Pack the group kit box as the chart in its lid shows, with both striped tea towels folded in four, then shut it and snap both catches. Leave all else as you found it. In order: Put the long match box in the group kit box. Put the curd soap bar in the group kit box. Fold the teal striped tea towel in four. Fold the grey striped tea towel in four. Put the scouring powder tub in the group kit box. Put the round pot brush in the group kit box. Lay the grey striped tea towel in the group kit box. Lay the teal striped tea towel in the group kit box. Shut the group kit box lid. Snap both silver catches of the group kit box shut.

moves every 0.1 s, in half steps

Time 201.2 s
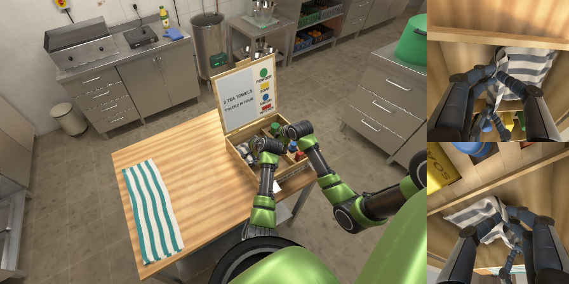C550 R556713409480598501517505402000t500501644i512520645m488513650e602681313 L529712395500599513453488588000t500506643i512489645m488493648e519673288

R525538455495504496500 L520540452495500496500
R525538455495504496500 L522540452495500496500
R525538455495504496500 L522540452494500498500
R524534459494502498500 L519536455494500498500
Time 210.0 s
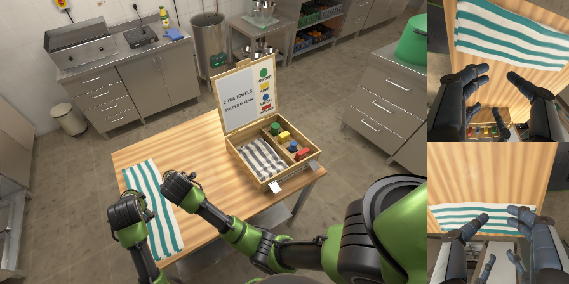C550 R444685339489599509548514413031t500475646i512523647m488523646e526675284 L416684325503598518440487579030t500524645i512477647m488477647e452680235

hold
hold
hold
hold
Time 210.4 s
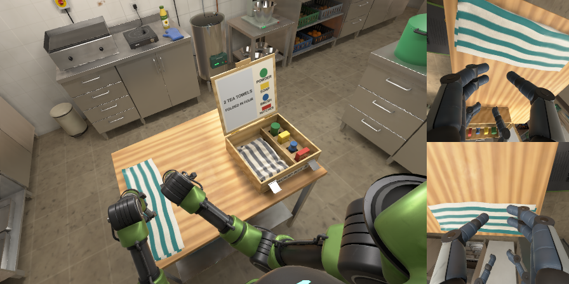C550 R445685340488599509547513413031t500475646i512523647m488523646e525675284 L417684325503598518440487579030t500524645i512477647m488477647e452680235

hold
R491504502t500493500i500507500m500507501 L491506502t500508500i500492500m500492500
R485512510498500499500t500485500i500515500m500515501 L485512510499498498500t500515500i500485500m500485500
R471526521496502499500i500514499 L471526523497496497500
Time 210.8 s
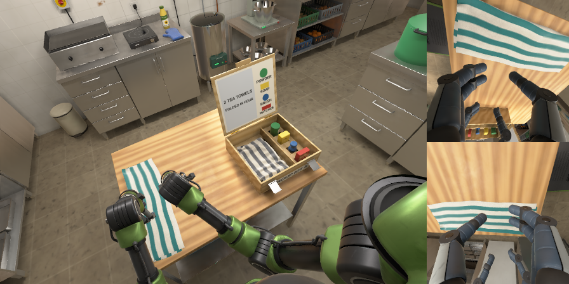C550 R443685340488599509548513413043t500469646i512529647m488529647e524675284 L415685325503598518440488579044t500531645i512470647m488471647e451680235

R456538531494502498500 L456536531495494495500t500508500
R439550539495502496500 L441550542493494494500
R427556546495502496500i500501500 L429558547494492492500
R420560548493502496500 L421562551494492492500
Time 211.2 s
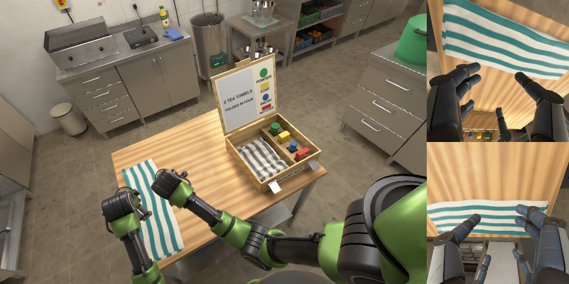C550 R433693346491599505547509412060t500461646i512538646m488538647e517671288 L406693332507599514437493577059t500539645i512462646m488463647e447678241

R420562548492502498500 L420564550494492492500
R420562548492502498500 L420564550494492492500
R424562549494502498500 L421564551494492492500
R429556547494502498500 L429558547493492494500
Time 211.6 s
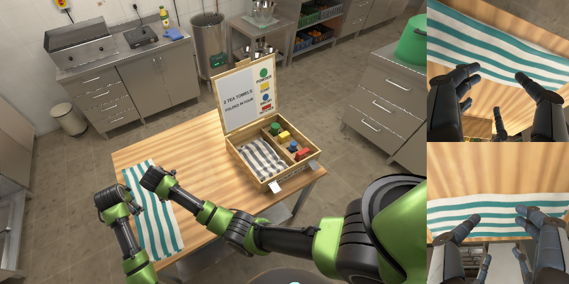C550 R419705354493600500546503411060t500461646i512538647m488538647e505661296 L392704341512599510433501574060t500539645i512462646m488463647e439673250

R437550540496502499500 L439550541495492495500
R452536530496502499500 L455538529497494497500
R470524519 L470524519
R485510508499500502500 L485512508500498500500
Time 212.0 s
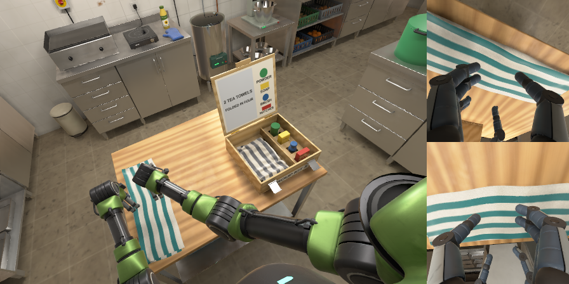C550 R409712361495600497545500411060t500461646i512538647m488538647e495649303 L382712347515599507430505571060t500539645i512462646m488463647e433668257

hold
hold
hold
hold
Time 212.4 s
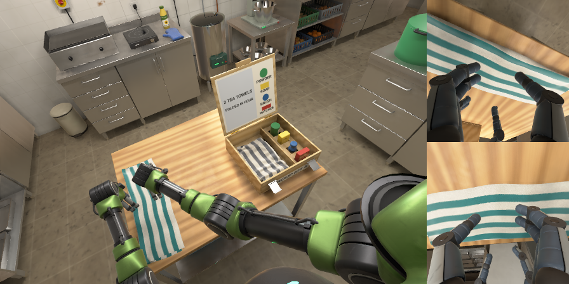C550 R408713361494600497545500411060t500461646i512538647m488538647e494648303 L381713347515599508430505571060t500539645i512462646m488463647e432667258

L502498501
R504506499 L504506501
R504518499504500501500 L504518499
R507536498505500504500 L506538500
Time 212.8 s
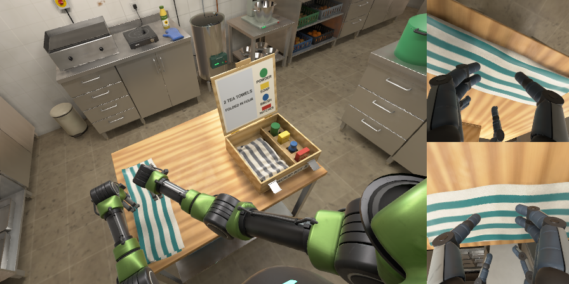C550 R408715361494600498545501411060t500461646i512538647m488538647e494648303 L382715347515599508430505571060t500539645i512462646m488463647e432667258

R507554498507500504500 L506554500
R507562498507500504500 L508564500
R504562499 L506562500
R502552499 L504554499
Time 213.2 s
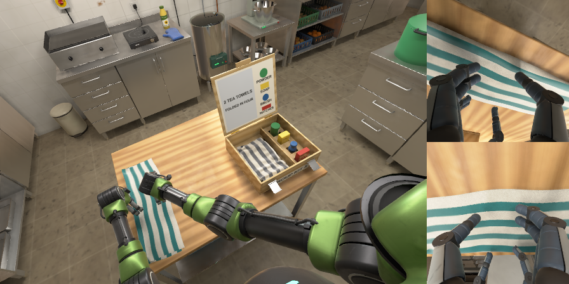C550 R409725361492600502545505411060t500461646i512538647m488538647e494648302 L382726347515599508430505571060t500539645i512462646m488463647e433668257

R502536499 L504542499
R505512497 L504528499
R505494497 L504516499
L505510497
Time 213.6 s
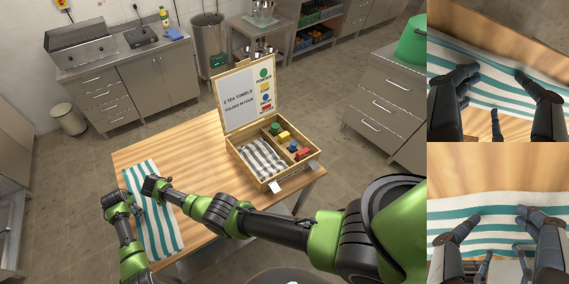C550 R409728361492600502545505411060t500461646i512538647m488538647e493646303 L382730348514599508430504571059t500538645i512462646m488463647e433668257

R504498499
R502502501 L505506497t500501501
R502506501 Lt500501501
R502506499
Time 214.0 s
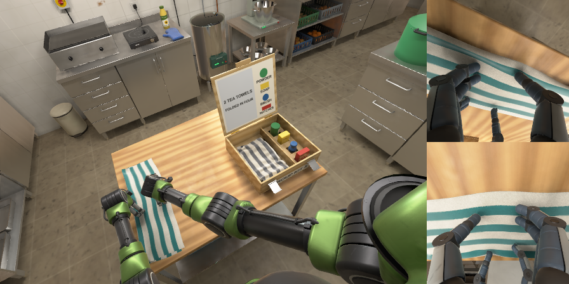C550 R409729361492600502545505411060t500461646i512538647m488538647e492646303 L382730348514599509430504571059t500538645i512462646m488463647e433668257

R502506499 L505504497t500502501
R502504499
hold
hold
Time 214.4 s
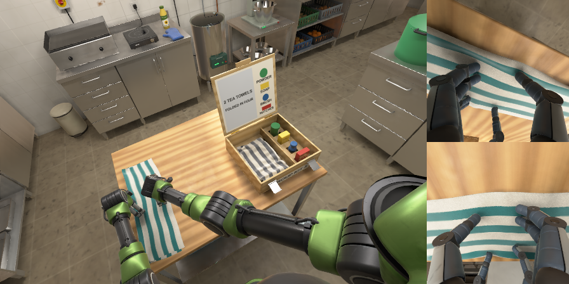C550 R409729361492600502545505411060t500461646i512538646m488538647e492644304 L382730348514599509430504571060t500539646i512462646m488463647e433668257

Lt500502500
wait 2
Rt500505500i500495501m500495500 Lt500495500i500505500m500505500
hold
Rt500505499i500495500m500495499 Li500505500m500505500
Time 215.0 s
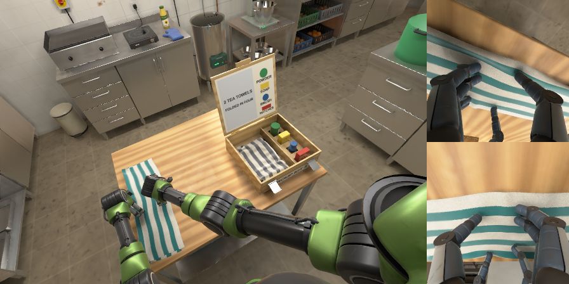C550 R409729361492600502545505411055t500464646i512537647m488535647e491644304 L382730348514599509430504571055t500537645i512464646m488466647e433668257

Rt500505500i500495500m500494500 Lt500495500i500505500m500506500
Rt500505500i500495500m500495500 Lt500495500i500505500m500506500
Rt500505500i500495500m500495500 Lt500495500i500505500m500506500
Rt500505500i500495500m500495500 Lt500495500i500505500m500506500
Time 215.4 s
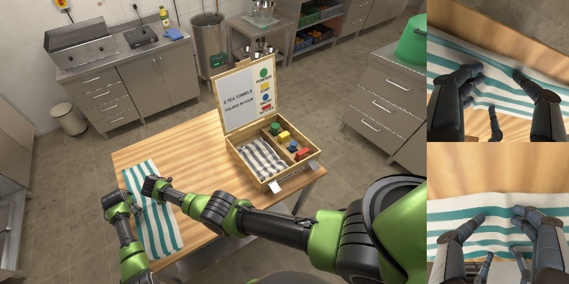C550 R409729361492600502545505411044t500470646i512533646m488529647e491644304 L382730348514599509430504571047t500534645i512468647m488472647e433668257

Rt500505500i500495500m500495500 Lt500495500i500505500m500506500
Rt500505500i500495500m500495500 Lt500495500i500505500m500506500
Rt500505500m500495500 Lt500495500i500505500m500506500
Rt500505500i500496500m500495500 L503506497t500495500i500505500m500506500
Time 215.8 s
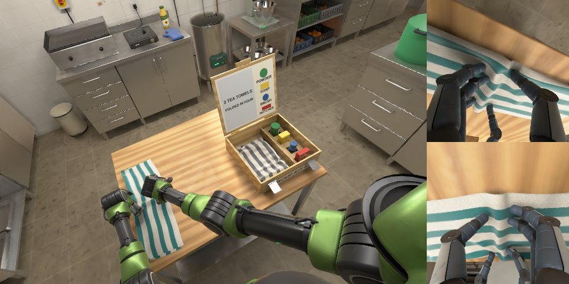C550 R408729361492600502545505411033t500476646i512528646m488523647e491644304 L382730348514599509430504571037t500530646i512472647m488479647e433668257

Rt500505500i500496501m500495500 Lt500495500i500505500m500506500
Rt500505500i500496501m500495500 Lt500495500i500505500m500506500
R504502499t500505500i500496500m500494500 Lt500495500i500505500m500506500
Rt500505500i500495500m500494500 Lt500495500i500505500m500506500
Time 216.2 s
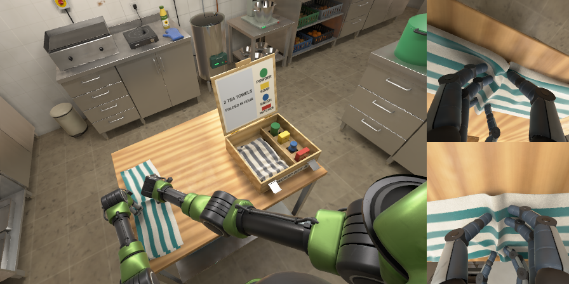C550 R408729361492600502545505411022t500482646i512525647m488518647e491644304 L383730348514599508430504571028t500525646i512475647m488486647e433668257

R504504501t500505500i500495500m500494500 Lt500495500i500505500m500506499
Rt500505500i500496500m500494500 Lt500495500i500505500m500506499
Rt500505500i500496501m500494500 Lt500495500i500505500m500506500
R506504500t500505500i500496501m500494500 Lt500495500i500505500m500505500
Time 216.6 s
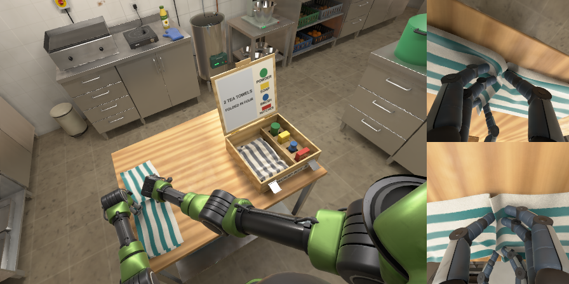C550 R408730361492600502545505411011t500488646i512519646m488512647e491643304 L383730348515599508430505571018t500519646i512478646m488492647e433668258

Rt500505500i500496500m500493499 Lt500495500i500505500m500506500
Rt500506500i500495500m500493499 Lt500495500i500505500m500507499
Rt500506500i500495500m500493499 Lt500494500i500505500
R506506500t500502499i500496500m500495499 Lt500494500i500505500m500503499
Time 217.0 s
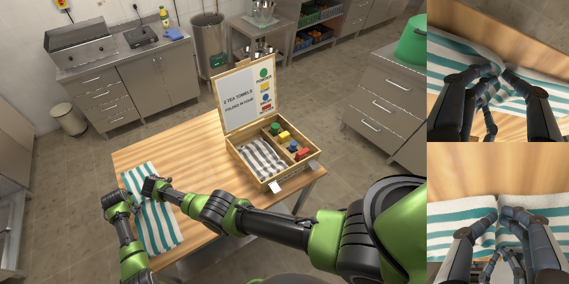C550 R408729361492600502545506411003t500492647i512514647m488509648e491643304 L383730348515599508430505571011t500516646i512481647m488495648e433668258

Ri500495500m500497498 L501506496t500499499i500505500
Ri500494500 Li500506500
R509506498
Ri500499500 Lt500495498i500502499m500505498
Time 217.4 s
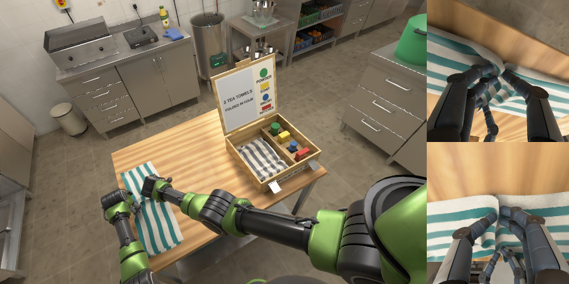C550 R408729361492600502545506411002t500491646i512511647m488509647e490643304 L383730348515599508430505571010t500516646i512485647m488495648e433668258

R508504500t500508497i500495498m500493498 Lt500489496i500506497m500510496
Rt500514494i500491496m500489496 L501504498t500483493i500511495m500514493
R508506500t500517491i500487494m500485493 Lt500484493i500511496m500514493
hold
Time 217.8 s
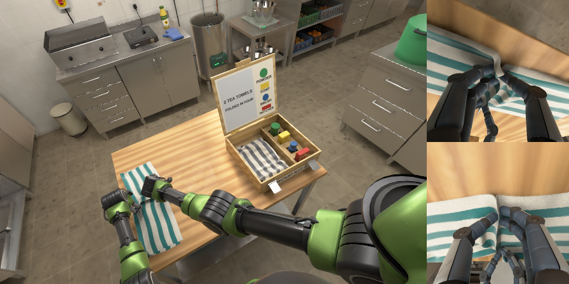C550 R408730361492600502545505411000t500492645i512510646m488508647e491644304 L383730348515599508430505571002t500511644i512489645m488496647e433668258

Ri500488495 L501504498t500487494
hold
hold
hold
R508498500 L499496498
